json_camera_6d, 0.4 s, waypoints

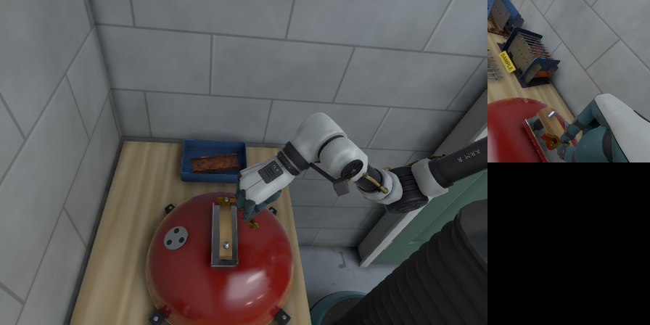R 9 111 668, -32 67 67, -80 19 -57, 0, tips 15 37 124, 17 51 125, 6 45 63, -11 43 56, -22 42 51. Base. Camera 808, 11 -66 -74
{"arm": {"position": [0.009, 0.111, 0.668], "rotation": [0.509, 0.719, -0.474, -0.800, 0.192, -0.568], "gripper": 0.000, "thumb": [0.015, 0.037, 0.124], "index": [0.017, 0.051, 0.125], "middle": [0.006, 0.045, 0.063], "ring": [-0.011, 0.043, 0.056], "little": [-0.022, 0.042, 0.051]}, "base": [0.000, 0.000, 0.000]}

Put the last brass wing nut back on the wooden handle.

{"arm": {"position": [-0.034, 0.133, 0.634], "rotation": [0.573, 0.652, -0.497, -0.793, 0.286, -0.538], "gripper": 0.000, "thumb": [0.016, 0.047, 0.121], "index": [0.019, 0.039, 0.121], "middle": [0.006, 0.044, 0.063], "ring": [-0.011, 0.043, 0.056], "little": [-0.022, 0.042, 0.051]}, "base": [0.000, 0.000, 0.000]}
